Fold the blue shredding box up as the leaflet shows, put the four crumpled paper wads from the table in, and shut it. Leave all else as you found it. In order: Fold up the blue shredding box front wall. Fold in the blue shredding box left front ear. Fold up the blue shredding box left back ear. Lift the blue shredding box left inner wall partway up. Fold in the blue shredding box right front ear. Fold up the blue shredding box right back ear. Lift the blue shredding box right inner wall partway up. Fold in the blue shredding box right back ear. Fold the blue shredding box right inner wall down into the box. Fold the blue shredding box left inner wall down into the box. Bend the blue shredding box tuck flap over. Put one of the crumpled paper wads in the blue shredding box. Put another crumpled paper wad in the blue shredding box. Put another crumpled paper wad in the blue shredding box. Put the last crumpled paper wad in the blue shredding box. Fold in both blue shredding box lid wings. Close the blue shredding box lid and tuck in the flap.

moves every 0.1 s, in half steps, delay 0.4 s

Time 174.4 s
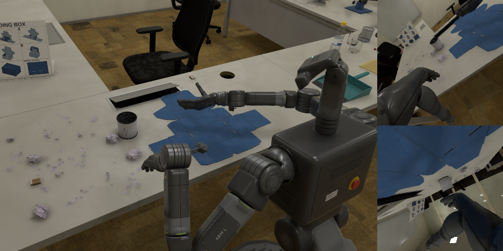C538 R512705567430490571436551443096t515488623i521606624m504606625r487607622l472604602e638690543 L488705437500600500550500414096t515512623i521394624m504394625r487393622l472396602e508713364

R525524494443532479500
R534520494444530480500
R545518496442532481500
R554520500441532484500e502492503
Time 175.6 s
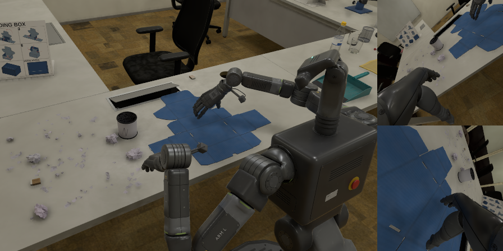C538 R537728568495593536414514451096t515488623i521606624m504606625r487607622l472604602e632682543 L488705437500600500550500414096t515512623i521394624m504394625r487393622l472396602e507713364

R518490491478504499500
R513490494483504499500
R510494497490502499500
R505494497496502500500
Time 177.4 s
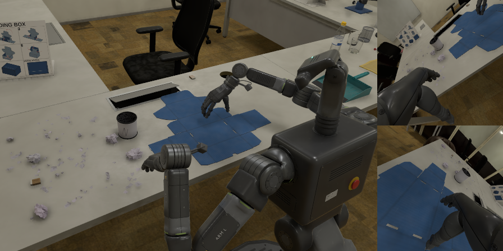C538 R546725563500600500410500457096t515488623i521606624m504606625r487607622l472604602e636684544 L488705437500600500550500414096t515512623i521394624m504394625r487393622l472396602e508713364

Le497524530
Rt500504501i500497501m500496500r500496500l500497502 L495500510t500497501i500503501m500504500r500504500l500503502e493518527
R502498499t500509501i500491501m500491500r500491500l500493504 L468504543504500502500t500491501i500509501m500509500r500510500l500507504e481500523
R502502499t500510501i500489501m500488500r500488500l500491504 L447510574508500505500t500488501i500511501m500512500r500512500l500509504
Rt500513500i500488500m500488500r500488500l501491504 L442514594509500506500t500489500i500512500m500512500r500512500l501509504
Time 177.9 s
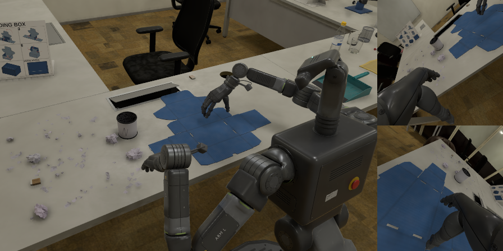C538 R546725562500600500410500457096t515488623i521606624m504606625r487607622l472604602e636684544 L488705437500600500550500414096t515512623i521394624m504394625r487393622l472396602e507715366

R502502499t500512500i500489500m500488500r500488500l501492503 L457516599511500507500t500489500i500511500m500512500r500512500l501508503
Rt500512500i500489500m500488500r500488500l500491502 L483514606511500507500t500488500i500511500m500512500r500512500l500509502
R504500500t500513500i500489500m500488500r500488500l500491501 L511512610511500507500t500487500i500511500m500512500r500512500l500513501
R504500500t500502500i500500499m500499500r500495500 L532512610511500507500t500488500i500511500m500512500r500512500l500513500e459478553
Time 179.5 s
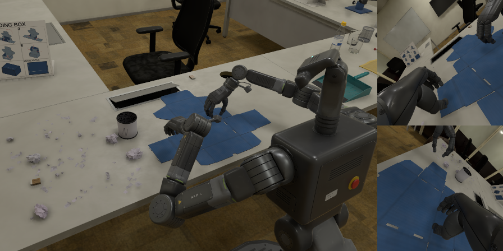C538 R546727563500600500410500457039t515522624i521575625m504577625r488577622l472579609e636684544 L503716507488597521549524416035t515478624i521428625m504427625r488427622l472425609e495719416

L609522495515500510500e551534523
R502500499 L600524468519500512500e540534489
R501500497 L582524450525500515500e531536462
L559518450532500518500e519530446
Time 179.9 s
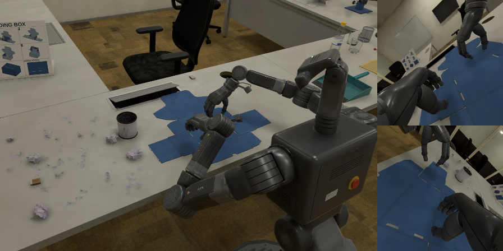C538 R546728563500600500410500457044t515517624i521576625m504576625r488577622l472579609e636685543 L525720518484595528548532418036t515479625i521428625m504428625r488427622l472425609e507727432

R501502497 L542514458533500520500e508522444
R500502500 L533508466533500520500
L531510467534500521500
R501502497 L530510468534500521500
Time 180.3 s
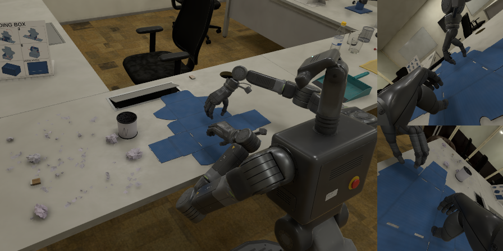C538 R546728563500600500410500457044t515517624i521576625m504576625r488577622l472579609e636685544 L545725514476588540545547424036t515479625i521427625m504428625r488427622l472425609e516734431

R501500497 L526510470532500518500
L515504482518502510500
L506500494
hold
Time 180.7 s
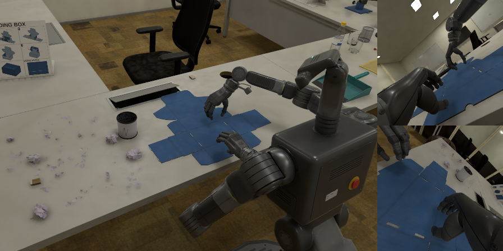C538 R546729563500600500410500457044t515517624i521576625m504576625r488577622l472579609e636686543 L553727507464572560536570438036t515479625i521427625m504428625r488427622l472425609e518738420

L500498500500498500500
hold
hold
hold
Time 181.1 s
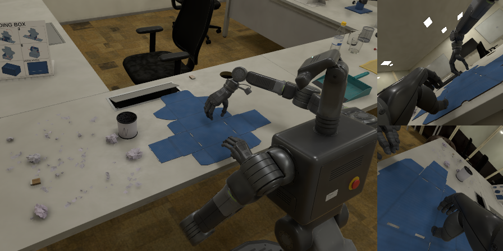C538 R546730563500600500410500457044t515517624i521576625m504576625r488577622l472579609e636686543 L556728503459559570529581449036t515479625i521427625m504428625r488427622l472425609e519739414

hold
R499498498 L501496497
hold
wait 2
R502522499 L503514498e496498500
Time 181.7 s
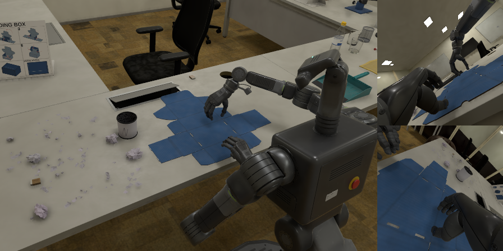C538 R546730563500600500410500457044t515517624i521576625m504576625r488577622l472579609e636686543 L556728503459559569530581449036t515479625i521427625m504428625r488427622l472425609e519739415

R503544498 L503528498
R503548498 L502528499
R502532499500500500500 L502520499
R502526499 L503516498
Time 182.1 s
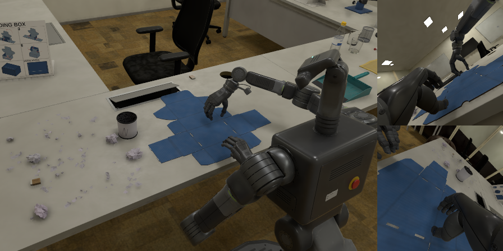C538 R546730563500600500410500457044t515517624i521576625m504576625r488577622l472579609e636686543 L556728503459559569530581449036t515479625i521427625m504428625r488427622l472425609e519739415

R502526499 L501514497
R502528499 L500510500
Rm500501500 Lt500501500
hold
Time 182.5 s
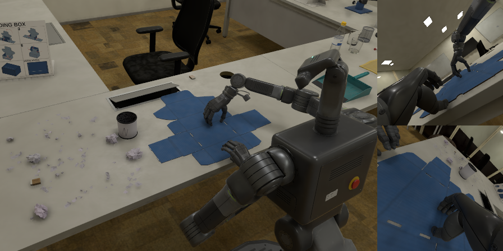C538 R546738562500600500410500457044t515517624i521576625m504576625r488577622l472579609e635690542 L557733503459559570530581449036t515479625i521427625m504428625r488427622l472425609e519739413

Rt500502501 Lt500504500
Ri500502501 L496500505
Rm500501501 L490500518t500505500
R504528500t501503501i500503501 L483498529t500506501
L485498525
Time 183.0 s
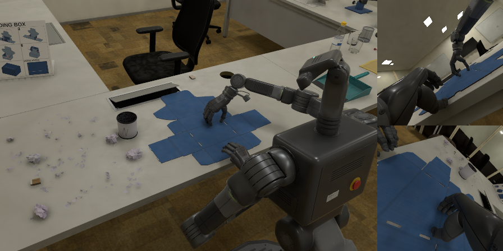C538 R545738562499600500410500457045t515516624i521575625m504576625r488577622l472579609e635690542 L557735502459559570530581449033t515476624i521427625m504428625r488427622l472425609e519739413

Lt500506501
Ri500504500
Rt501503500m500499500
hold
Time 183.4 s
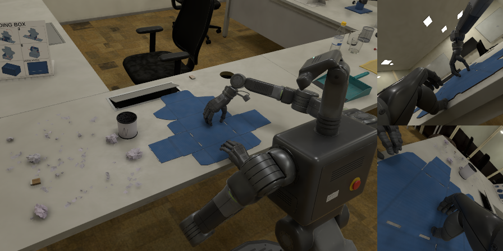C538 R546738562500600501410500457045t515516625i521575626m504577625r488577622l472579609e635690542 L555735506459559570530581449035t515478624i521427625m504428625r488427622l472425609e518739414

L497500507
L497498507t500504501
Rt501503499 L497496507
L497494507
L496492505
Rt501504500m500499500 L496490505t501500500e494496509
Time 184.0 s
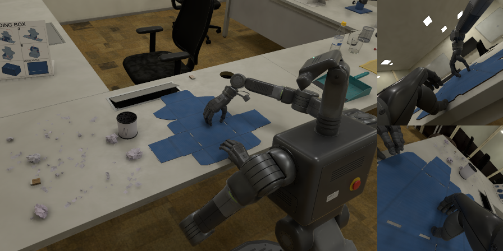C538 R546738562500600501410500457045t515517625i521576625m504577625r488577622l472579609e635690542 L555734506459559569530581449037t515480624i521427625m504428625r488427622l472425609e518739414

L498488504
L498486504t501497500
L498486504t500495500
Rt501505501 L497484507
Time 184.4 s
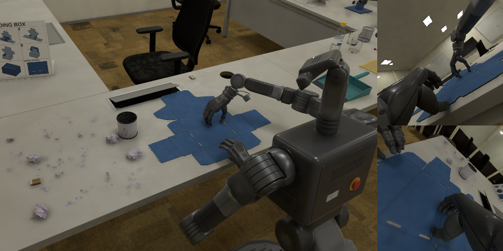C538 R546738562499600500410499457045t515516624i521576625m504577625r488577622l472579609e635690542 L555733506459559569530581449041t515483625i521427625m504428625r488427622l472425609e518739415

L495480508496500498500t500498499
Rt501505500 L493478511490500495500
L492474514485500490500
Ri500502501 L490472518482500490500
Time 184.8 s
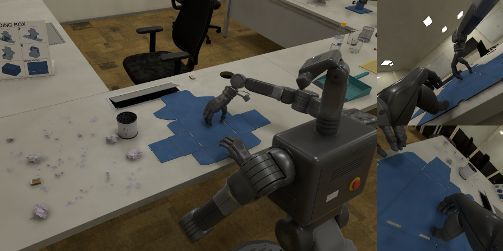C538 R546738562499600500410500457045t515516624i521576625m504577625r488577622l472579609e635690542 L554730507459559569530581449038t515481625i521427625m504428625r488427622l472425609e517738416

L486468523478500487500e502494546
L485466525480500486500e503490552
L492478517486500492500
Rm500501500 L497492507493500497500
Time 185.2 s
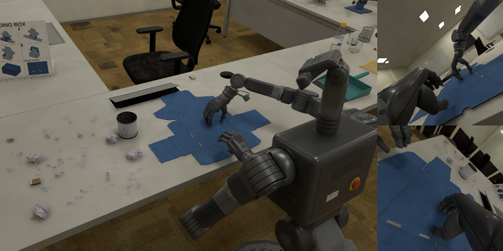C538 R546738562500600501410500457044t515517624i521577625m504576625r488577622l472579609e635690542 L553726509462566564534575443037t515479624i521427625m504428625r488427622l472425609e518738420

Ri500502500
hold
Ri500501500
hold
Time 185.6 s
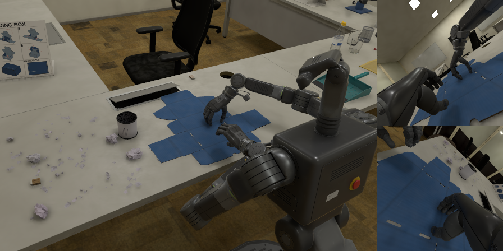C538 R546738562499600500410499457044t515517624i521577626m504576625r488577622l472579609e635690542 L551721512467576556538565434037t515479624i521427625m504428625r488427622l472425609e519737429

L497502502
hold
hold
Rt500505500
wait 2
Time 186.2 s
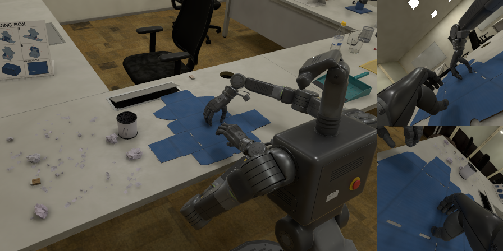C538 R546738562500600500410500457045t515517624i521577625m504577625r488577622l472579609e635690542 L551721512467576556538565434037t515479624i521427625m504428625r488427622l472425609e519737429

Ri499500500 L510510485510500505500
L520518467521500511500
L524524455524500513500
L522526459523500514500e496506451
Ri500500501 L515546475516502511500e491502459
L507562489510502505500e494500466
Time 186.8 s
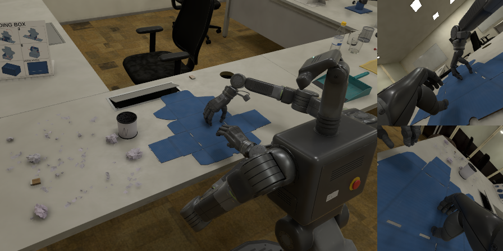C538 R546738562500600500410500457045t515517624i521577625m504577625r488577622l472579609e635690542 L552722511465573559537569437037t515479624i521427625m504428625r488427622l472425609e519737427

L501554497504500502500e498500478
Rt501506500 L498530501
hold
hold
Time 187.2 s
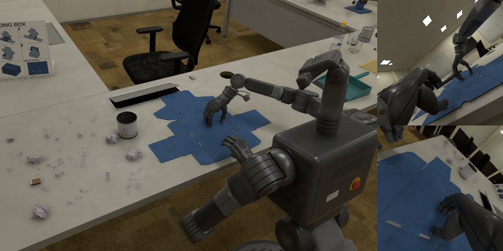C538 R546738562500600500410500457045t515517624i521577625m504577625r488577622l472579609e635690542 L556729504459560569530580448037t515479624i521427625m504428625r488427622l472425609e518739416

Lt500502501
L499502503
L498502504t500503501
L489502516t500504501
